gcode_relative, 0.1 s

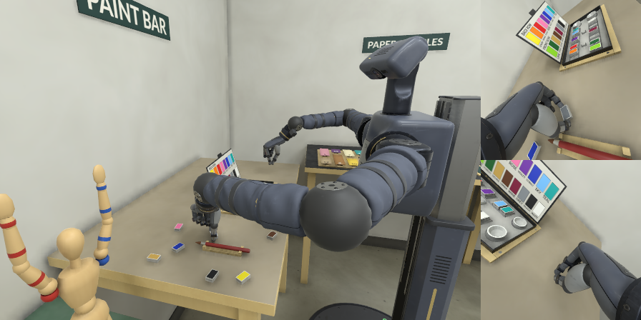R 494 -313 67, 5 2 -100, 97 25 5, 0, tips 14 38 123, 19 48 125, 6 44 68, -10 41 61, -21 40 55. L 532 274 16, 2 -4 -100, -56 82 -5, 15, tips 15 -25 125, 15 -67 125, 6 -43 74, -10 -40 66, -21 -39 60. Camera 226 866 433, 33 -90 -28, -94 -34 -1

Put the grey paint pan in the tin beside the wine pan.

T2 G91 G1 X-0.1 Y-0.9 Z3.5 A0.0 B0.0 C0.0 S0.0
